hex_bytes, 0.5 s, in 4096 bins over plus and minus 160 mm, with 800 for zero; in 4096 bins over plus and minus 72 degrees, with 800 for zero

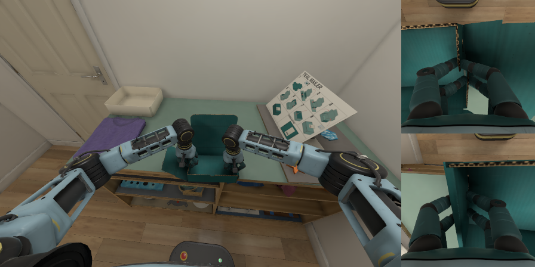R 156 583 327, 17 99 -1, -98 17 6, 3, tips 19 -18 129, 19 2 128, -19 3 130, -19 -17 129. L -63 567 342, 0 100 0, -99 0 10, 0, tips 17 -8 124, 19 -20 129, -19 -7 126, -19 6 125. Base. Camera 616, 0 73 68, 100 0 0

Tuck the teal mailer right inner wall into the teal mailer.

8037E17F26D57FF806FFF8008098038007F57EE8007F07EB8008117F2800800800800800800FFF800800800800800800800800800800800800800800800
